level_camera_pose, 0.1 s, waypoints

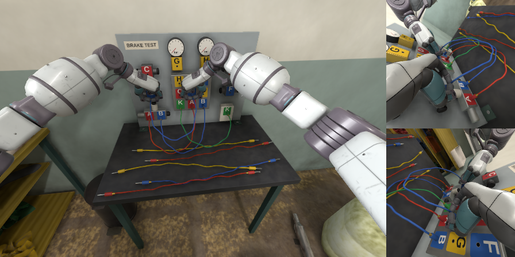R -7 355 700, -5 91 41, -99 0 -11, 0, tips 26 45 132, 28 65 134, 9 55 80. L -201 354 679, -6 91 41, -99 -1 -12, 0, tips 27 -47 132, 28 -65 135, 9 -55 79. Base. Head -3 38. Camera 557, 0 61 79, 100 0 0
R498589425495591541401500489000t500500500i500500500m500500500 L450588420494591541401499488000t500500500i500500500m500500500 B500500500 E500500

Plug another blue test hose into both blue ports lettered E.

R498589428495591540401500489000t501521489i503481488 L449589422495592539401500487000t500479489i503519488m500499500 B499500500
